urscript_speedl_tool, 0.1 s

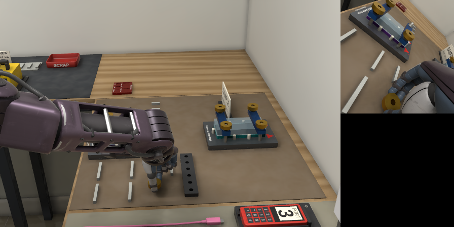R -42 514 656, 0 100 0, 8 0 100, 20, tips 12 21 105, 20 54 106, 5 54 105, -8 34 53, -17 33 48. Base. Camera 537, -1 48 88, 100 2 0

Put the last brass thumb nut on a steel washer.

speedl(in_tool([0.029, 0.109, -0.127, 0.00, 0.00, -0.48]), a=5)
rq_move(238)
set_thumb([0.000, 0.000, 0.000])
set_index([0.000, 0.000, 0.000])
set_middle([0.000, 0.000, 0.000])
set_ring([0.000, 0.000, 0.000])
set_little([0.000, 0.000, 0.000])
set_base([0.000, 0.000, 0.00])
